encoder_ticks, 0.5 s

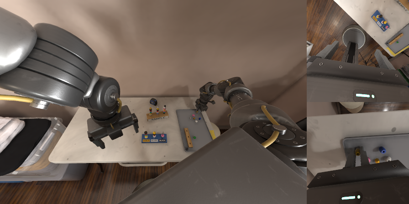R joints 64 55 -117 43 -43 21 19, 441 -670 25, 1 0 -100, -95 30 0, 14. L joints 144 -6 -114 126 -35 27 -136, 317 -10 430, 0 0 -100, 0 -100 0, 110. Torso joints 825. Base. Camera 121 -38 781, 60 -32 -73, -47 -88 0
2776,2675,716,2537,1562,2292,2262,14,3681,1975,750,3481,1654,2357,506,110,825,0,0,2048

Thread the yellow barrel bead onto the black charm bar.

2914,2792,725,2872,1471,2111,2367,0,3682,1975,750,3480,1654,2358,506,110,825,0,0,2048
